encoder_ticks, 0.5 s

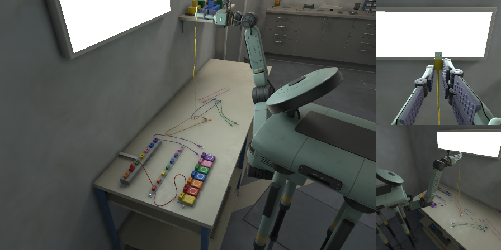R joints 63 118 -24 54 -85 67 -6, 754 -215 1542, 95 31 3, 31 -95 0, 15. Torso joints 586. Base. Camera -64 833 1810, 53 -62 -57, -76 -65 -1
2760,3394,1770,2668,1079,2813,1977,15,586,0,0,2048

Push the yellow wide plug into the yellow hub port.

2760,3394,1770,2668,1079,2813,1977,12,586,0,0,2048
